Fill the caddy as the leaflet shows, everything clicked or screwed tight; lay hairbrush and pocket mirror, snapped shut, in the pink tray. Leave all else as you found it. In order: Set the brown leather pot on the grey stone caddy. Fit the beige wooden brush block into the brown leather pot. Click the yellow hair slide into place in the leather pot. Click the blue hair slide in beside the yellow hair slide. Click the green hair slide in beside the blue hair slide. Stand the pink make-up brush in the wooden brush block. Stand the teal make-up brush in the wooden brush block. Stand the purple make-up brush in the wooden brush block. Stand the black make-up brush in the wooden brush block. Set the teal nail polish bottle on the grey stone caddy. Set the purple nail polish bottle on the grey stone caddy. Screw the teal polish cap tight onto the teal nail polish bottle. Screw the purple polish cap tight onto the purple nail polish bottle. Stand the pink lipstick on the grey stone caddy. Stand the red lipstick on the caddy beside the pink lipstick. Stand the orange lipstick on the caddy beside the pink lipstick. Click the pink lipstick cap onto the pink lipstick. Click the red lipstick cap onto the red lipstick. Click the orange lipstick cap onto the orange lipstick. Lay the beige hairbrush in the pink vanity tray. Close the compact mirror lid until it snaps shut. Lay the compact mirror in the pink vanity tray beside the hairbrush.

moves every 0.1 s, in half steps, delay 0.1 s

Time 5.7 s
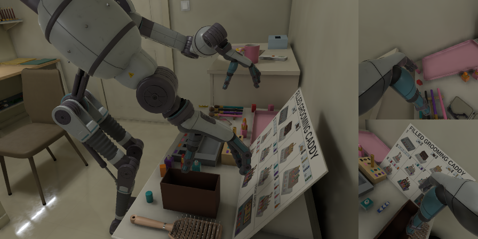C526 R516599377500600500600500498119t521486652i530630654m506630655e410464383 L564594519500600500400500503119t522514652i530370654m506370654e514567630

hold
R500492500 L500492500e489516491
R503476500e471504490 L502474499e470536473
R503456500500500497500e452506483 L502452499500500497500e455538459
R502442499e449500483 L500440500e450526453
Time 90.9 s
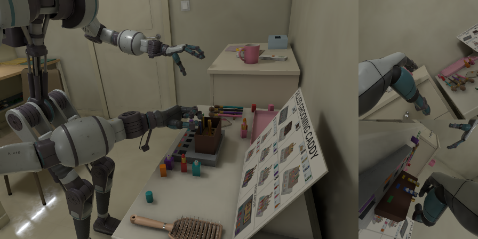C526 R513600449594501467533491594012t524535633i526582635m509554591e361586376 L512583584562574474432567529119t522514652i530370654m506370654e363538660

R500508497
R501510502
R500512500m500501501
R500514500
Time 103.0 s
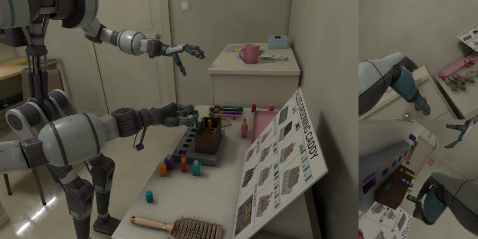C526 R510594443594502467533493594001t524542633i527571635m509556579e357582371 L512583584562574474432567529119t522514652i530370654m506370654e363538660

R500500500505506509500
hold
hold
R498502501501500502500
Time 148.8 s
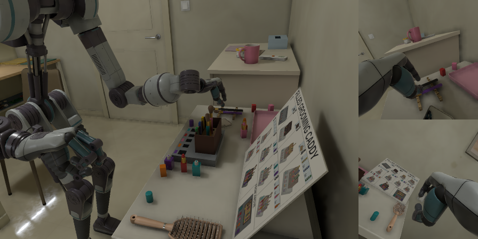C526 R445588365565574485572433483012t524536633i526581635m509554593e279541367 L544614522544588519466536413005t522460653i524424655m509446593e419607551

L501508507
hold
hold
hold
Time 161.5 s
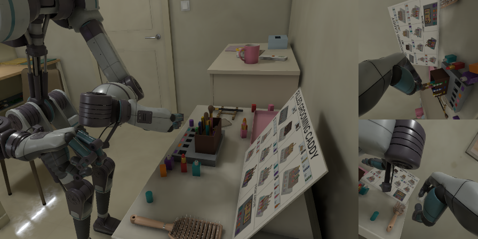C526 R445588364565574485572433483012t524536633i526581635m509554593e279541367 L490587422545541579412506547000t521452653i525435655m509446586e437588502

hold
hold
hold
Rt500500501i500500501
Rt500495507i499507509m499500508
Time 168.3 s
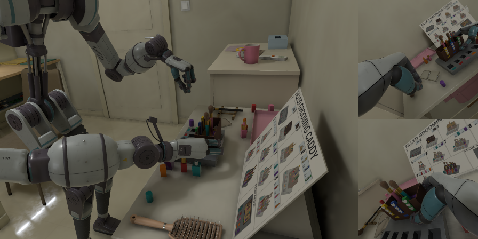C526 R516619439543542580589493455069t521513653i530602654m506602654e364579368 L502596522520597489414523546000t521452653i525435655m509446586e397590619

Rt501511500i500492500m500497500
Rt501524498i500484499m500493499
Rt502534494i500478497m500489498
hold
Rt502534493i500477496m500487497
hold
Rm500488498
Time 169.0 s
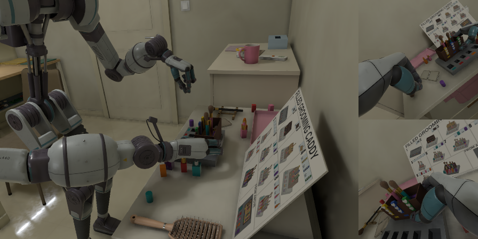C526 R516619439543542580589494456064t521516653i530601655m506601654e364579368 L502596522520597489414523546000t521452653i525435655m509446586e397590619

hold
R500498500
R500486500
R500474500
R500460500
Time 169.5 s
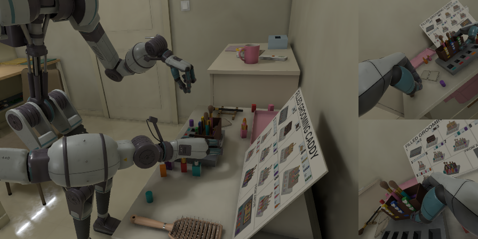C526 R516619439543542580589494456064t521516653i530600654m505601654e364579368 L502596522520597489414523546000t521452653i525435655m509446586e397590619

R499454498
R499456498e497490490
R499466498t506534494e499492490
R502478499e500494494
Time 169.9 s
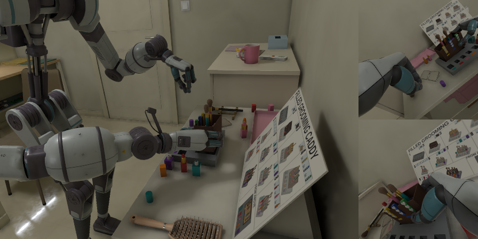C526 R516611439543542580589493456064t519516653i530600654m505601654e363578367 L502596522520597489414523546000t521452653i525435655m509446586e397590619

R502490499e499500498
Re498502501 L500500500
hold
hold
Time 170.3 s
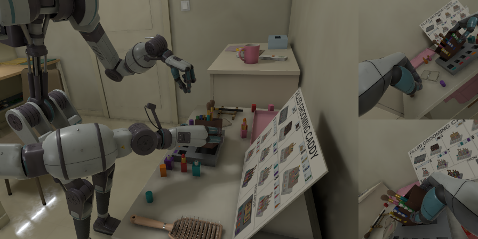C526 R516608439542542580590494456064t521515653i530600654m505600654e364576365 L502596522520597489414523546000t521452653i525435655m509446586e397590619

hold
R500490500500498500500t504537493i499477497
R502478499500496500500t504538492i499476496m501488498
R502468499
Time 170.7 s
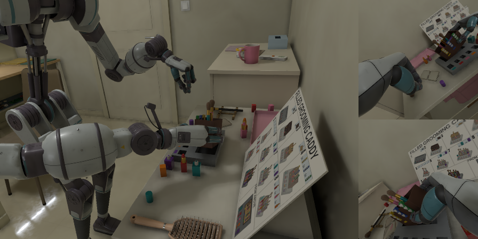C526 R516607439542542581590494457064t521516653i530600655m505600654e364576365 L502596522520597489414523546000t521452653i525435655m509446586e397590619

R498468501i500475496
R498468501
R499474498
R499482498502500499500
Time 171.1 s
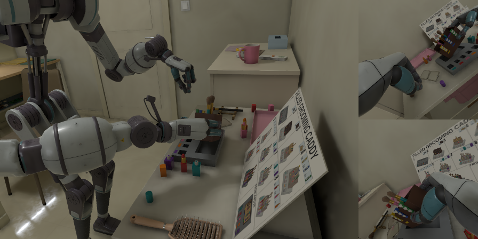C526 R516601439541542581590494457064t520516653i530600655m506600654e365573363 L502596522520597489414523546000t521452653i525435655m509446586e397590619

R500490500
hold
hold
hold
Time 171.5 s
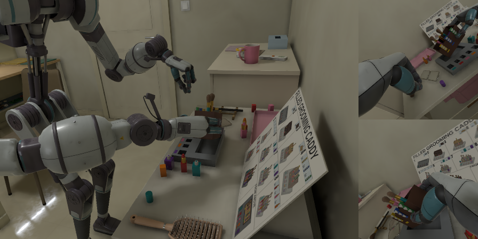C526 R516600439541542581590493457064t520516653i530600655m506600654e365573362 L502596522520597489414523546000t521452653i525435655m509446586e397590619

R500482500
R500464497
R497450490505504506500e497484487
R493450482507508515500
R492456475511510522500
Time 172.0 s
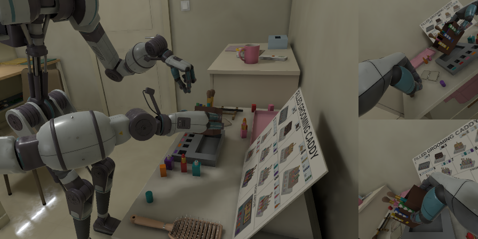C526 R516594439541542581590495457064t520516653i530600655m506600654e364571361 L502596522520597489414523546000t521452653i525435655m509446586e397590619

R493464470512512524500t507538492
R493468467515512524500
R490470467514512525500
R489470462514512525500
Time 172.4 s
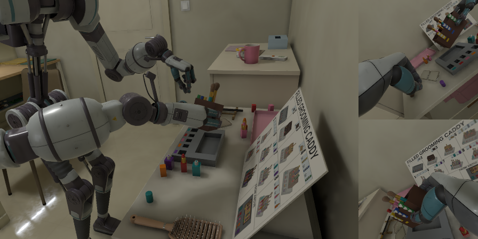C526 R514586433541542581585514450064t521516653i530600655m506600654e363568358 L502596522520597489414523546000t521452653i525435655m509446586e397590619

R486476459514512525500
R484482453515510527500
R480486449515510527500
R479488442516510525500e487454466
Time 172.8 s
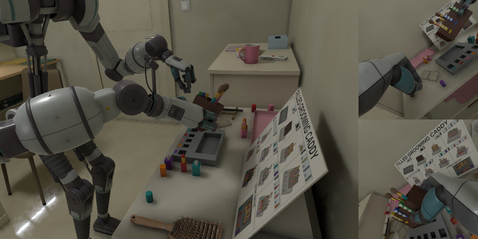C526 R511582425540542582576534445064t522516653i530600655m506600654e362562353 L502596522520597489414523546000t521452653i525435655m509446586e397590619

R478492440516510525500e486454468
R477496438515510527500e484456472
R475500437514508525500
R474508435516508525500
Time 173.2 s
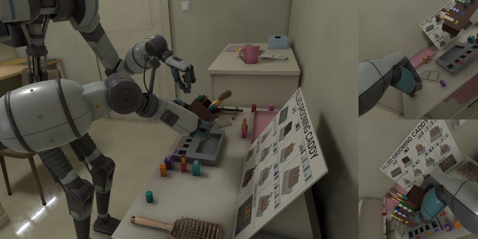C526 R506580411539540583562556445064t522516653i530600655m506600654e358552346 L502596522520597489414523546000t521452653i525435655m509446586e397590619

R473514434516508525500
R473516434516508525500
R472520432518508524500
R472524432518508524500
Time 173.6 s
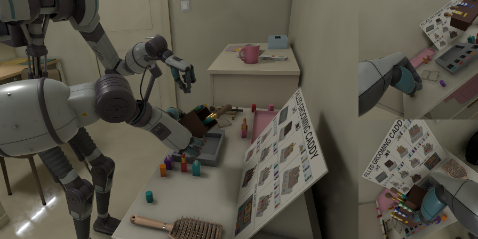C526 R501584398537537585547572449064t522516653i530600655m506600654e354546343 L502596522520597489414523546000t521452653i525435655m509446586e397590619

R469528432518508524500
R469530435516508525500
R469536442518508527500
R470544452519508526500
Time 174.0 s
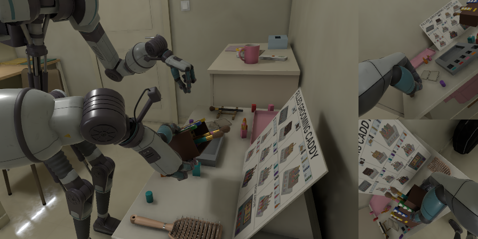C526 R494590384536533587530585456064t522516653i530600655m506600654e351544342 L502596522520597489414523546000t521452653i525435655m509446586e397590619

R470554465518506524500
R473558481517504523500
R476556494514504520500
R479552502511504517500t503537492e505512506
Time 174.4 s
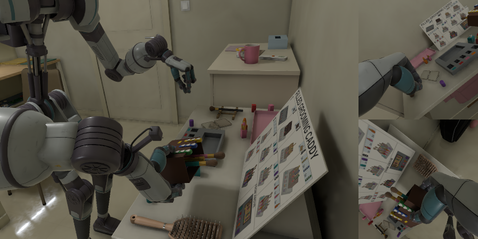C526 R489599378534528589515592465064t523516653i530600655m506600654e351545343 L502596522520597489414523546000t521452653i525435655m509446586e397590619

R482546507510502512500e504510505
R488534505508502509500
R491524505506502508500
R496512501
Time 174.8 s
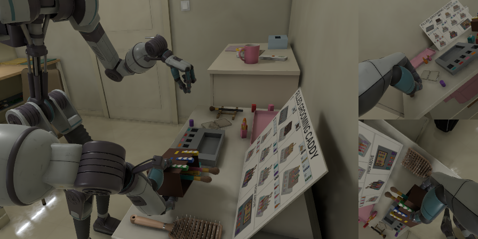C526 R486609379534525591505596472064t522516653i530600655m506600654e352548344 L502596522520597489414522546000t521452653i525435655m509446586e397590619

hold
R498500501
hold
hold
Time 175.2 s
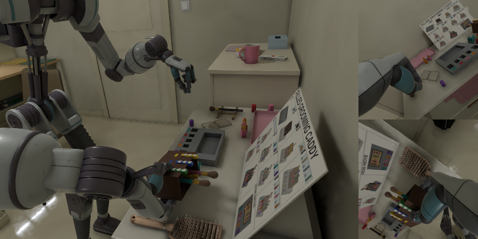C526 R485611379534525591503596472064t522516653i530600655m506600654e352549344 L502596522520597489414523546000t521452653i525435655m509446586e397590619

hold
R503498500504494507500
R504498499505492512500
R506498500506494513500
R504500499506498513500
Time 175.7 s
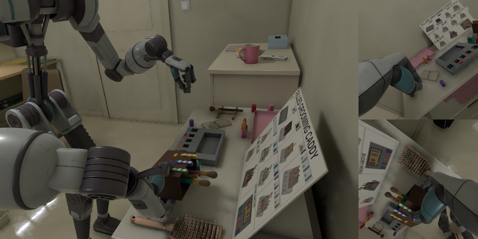C526 R485611379530525592500596474064t522516653i530600655m506600654e355549345 L502596522520597490414523546000t521452653i525435655m509446586e397590619

R503500500505500512500
R503500500506500510500
R503500500505500509500
R504500499505502509500
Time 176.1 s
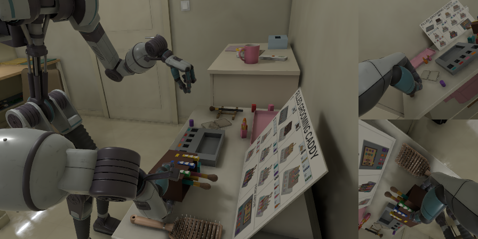C526 R486611379527525593492597477064t522516653i530600655m506601654e359550345 L502596522520597490414523546000t521452653i525435655m509446586e397590619

R504498499504502507500
R503498500504500507500
R503498500504500507500
R503498500504502507500
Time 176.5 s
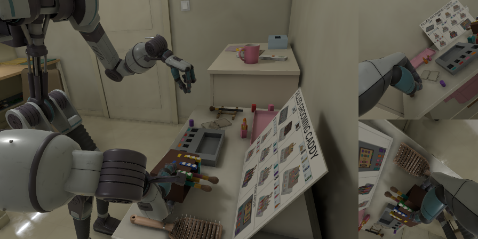C526 R487612379527524593485597479064t522516653i530600655m506601654e363551346 L502596522520597489414523546000t521452653i525435655m509446586e397590619

R503498500502502506500
R502496499502500506500
R502496499504500507500
R503494500504500507500
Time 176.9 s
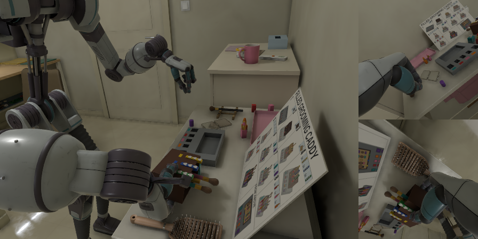C526 R487612379526525593481596480064t522516653i530600655m506601654e364551346 L502596522520597489414523546000t521452653i525435655m509446586e397590619

R503496500502500506500
R503496500503500503500
hold
hold
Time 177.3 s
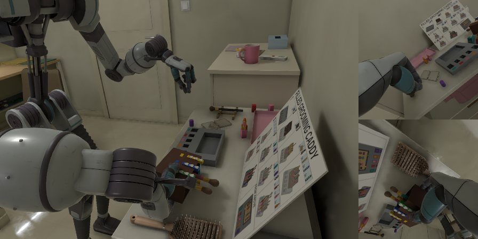C526 R488611379526525593477595481064t522516653i530600655m506601654e367551347 L502596522520597489414523546000t521452653i525435655m509446586e397590619

hold
R500500500503500503500
R502502499504498505500
R503504500504498505500t502537492
R503504500504500505500
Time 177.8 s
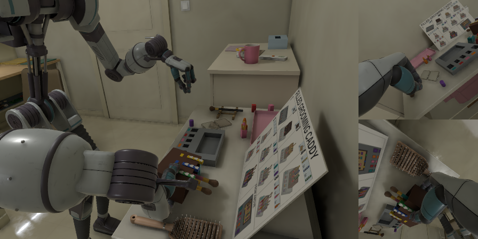C526 R488611379525524594475595482064t522516653i530600655m506601654e369551347 L502596522520597489414523546000t521452653i525435655m509446586e397590619

R502502499504500507500
R502498499504500507500
R503496500504500507500
R503496500504502507500 Li500502499
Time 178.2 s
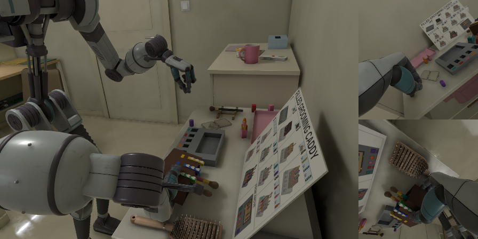C526 R488612378524523594471594484064t522516653i530600655m506601655e371552348 L502596522520597490414523546000t521452653i525435655m509446586e397590619

R504496499502502506500
R503498500504500505500
R501498502504500505500
hold
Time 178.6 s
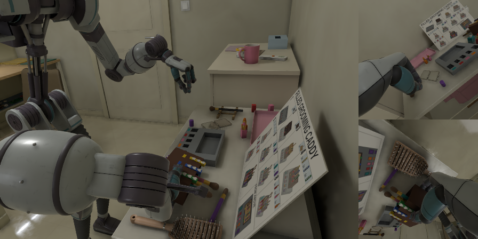C526 R489612379523523595466593486064t522516653i530600655m506601655e374552349 L502596522520597489414523546000t521451653i525434655m509446586e397590619

R502496499501500502500
hold
hold
hold
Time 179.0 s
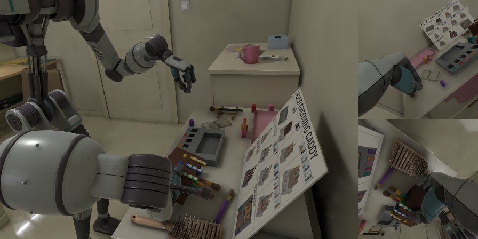C526 R489612379523523595465593486064t522516653i530600655m506601655e374552349 L502596522520597489414523546000t521451653i525434655m509446586e397590619

hold
hold
hold
hold
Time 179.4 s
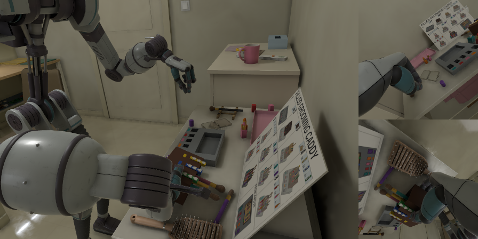C526 R489612378523523595465593486064t522516653i530600655m506601655e374552349 L502596522520597489414523546000t521451653i525434655m509446586e397590619

hold
hold
hold
R494496500497500490500
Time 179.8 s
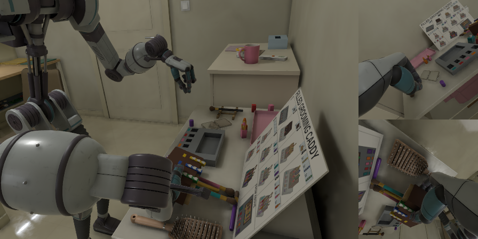C526 R489612378523523595465592486064t522516653i530600655m506601655e374552349 L502596522520597489414523546000t521451653i525434655m509446586e397590619

R488496502492500478500
R486494502491498471500
R485494504493496470500
R487492503493496470500
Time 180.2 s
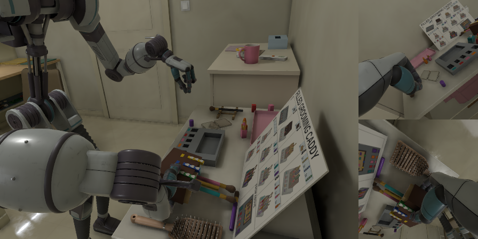C526 R487611379525525594479596481064t522516653i530600655m506601655e365551346 L502596522520597489414523546000t521451653i525434655m509446586e397590619

R488490502493496470500
R488484502493498470500
R490478501491498471500
R490472501492498472500
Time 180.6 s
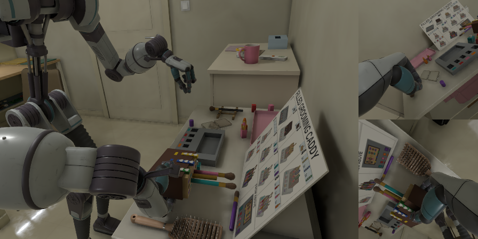C526 R486609379527525593497597475064t522516653i530600655m506601655e357550345 L502596522520597489414523546000t521451653i525434655m509446586e397590619

R490468501495496475500
R490466503495496478500e464476489
R488466502496498480500
R487466503496498483500
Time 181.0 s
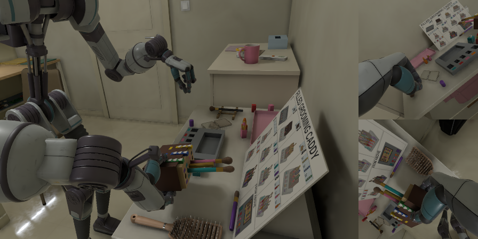C526 R484604380529526592514594469064t522516653i530600655m506601654e349546343 L502596522520597489414523546000t521451653i525434655m509446586e397590619

R487466503494498487500
R490462503491498486500
R491464502491498486500
R494468508494498487500
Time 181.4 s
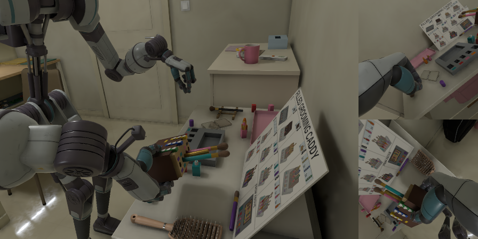C526 R482597380530528591525590464064t521516653i530600655m506601654e343541341 L502596522520597489414523546000t521451653i525434655m509446586e397590619

R499468511494498487500
R501472517493496485500
R505472522491496484500
R509474526490496482500
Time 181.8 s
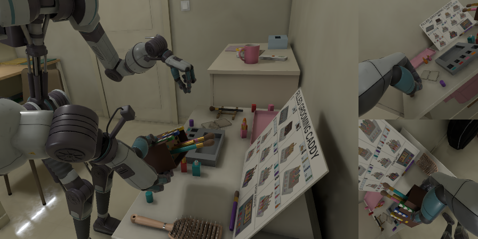C526 R481591382531531590534585459064t521516653i530600655m506601654e340537339 L502596522520597489414523546000t521451653i525434655m509446586e397590619

R513476531486496480500
R513482528487496482500
R511488522491496484500
R506494513497496490500
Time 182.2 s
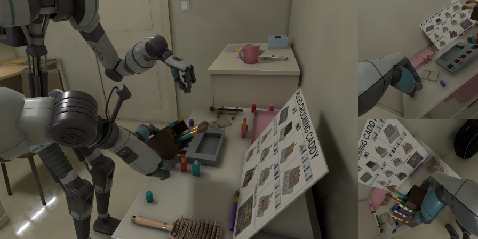C526 R483586388533535588545575452064t520516653i530600655m506601654e339536339 L502596522520597489414523546000t521451653i525434655m509446586e397590619

Rt505537492
hold
Li500503499
R501496502
R511494509498500494500
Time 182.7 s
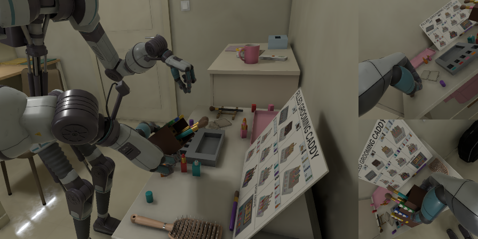C526 R484586389533536587550572452064t520516653i530600655m506601654e338537339 L502596522520597489414523546000t521451653i525434655m509446586e397590619

R522492520495498488500
R536488533491496484500
R546484542489494478500t506537492
R553482550486494475500
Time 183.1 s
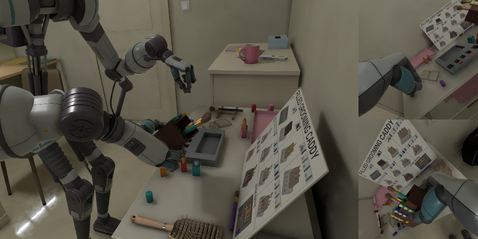C526 R489585393534537586555567450064t520516653i530600655m506601654e341540341 L502596522520597490414523546000t521451653i525434655m509446586e397590619

R554484554488492473500e538542517
R549488558487492472500
R546494561487492472500
R541496564488492473500
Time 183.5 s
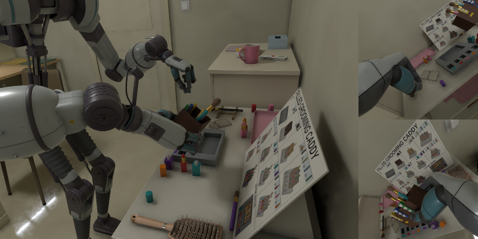C526 R499582404536539585569550447064t521516653i530600655m506601654e349549344 L502596522520597490414522546000t521451653i525434655m509446586e397590619

R538500567488490473500
R535506570488490473500
R532510572488490473500
R529514575488490473500
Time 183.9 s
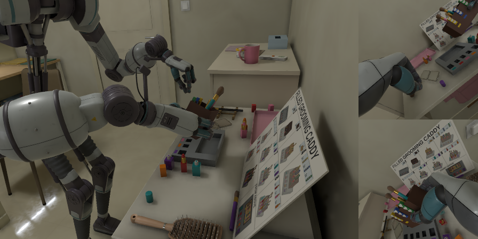C526 R508583417538541583580530449064t521516653i530600655m506601654e356560351 L502596522520597490414522546000t521451653i525434655m509446586e397590619

R528516576488488473500e528546539
R525516576488488473500e529542538
R525516573489488475500e529540538
R520528564492490478500e524538537
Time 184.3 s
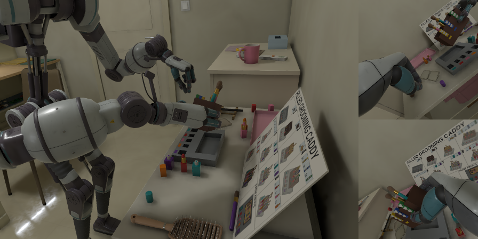C526 R515586434538542582589507455064t521516653i530600655m506600654e364572361 L502596522520597490414523546000t521451653i525434655m509446586e397590619

R517532548493492482500e519530531
R509540529495496488500e511520522
R504540515
R501534504
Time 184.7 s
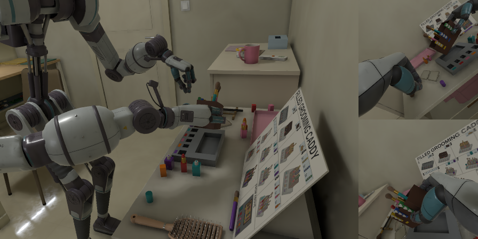C526 R518594443539543582591495459064t521516653i530600655m506600654e367576366 L502596522520597489414523546000t521451653i525434655m509446586e397590619

R498524501502500499500t506538492i499475496
R500514500
hold
hold
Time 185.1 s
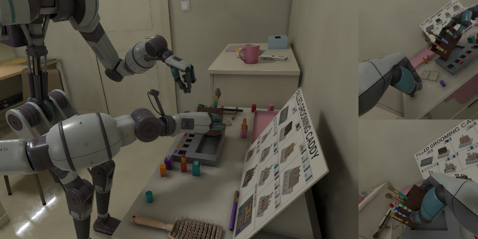C526 R518599444539542582591495459064t522516653i529600655m506600654e367577367 L502596522520597489414523546000t521451653i525434655m509446586e397590619

hold
R497498500
hold
hold
